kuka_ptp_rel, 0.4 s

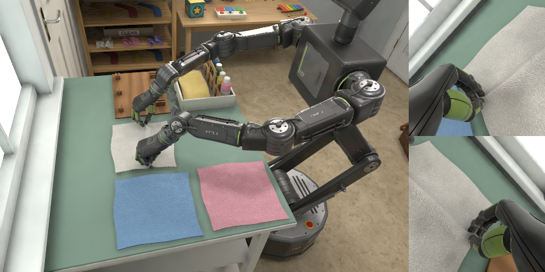R joints 76 15 -80 50 57 -51 31, 704 -105 822, 2 0 -100, 98 18 2, 0, tips 17 41 123, 25 56 125, 6 55 124, -10 43 56, -22 42 51. L joints 80 15 -89 48 63 -48 33, 708 106 825, 2 1 -100, -99 16 -2, 0, tips 17 -43 122, 23 -58 125, 5 -54 124, -10 -43 56, -22 -42 51. Torso joints 359. Base. Camera 751 846 1682, -22 -68 -70, -97 24 7

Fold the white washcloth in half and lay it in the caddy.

R: PTP_REL {A1 0.98, A2 0.57, A3 0.55, A4 1.21, A5 0.28, A6 -1.52, A7 -0.02}
R: SET_thumb({thumb_x 0.0, thumb_y 1.6, thumb_z -0.5})
R: SET_middle({middle_x -0.3, middle_y -1.9, middle_z 0.1})
L: PTP_REL {A1 1.03, A2 0.56, A3 0.50, A4 1.30, A5 0.15, A6 -1.46, A7 0.16}
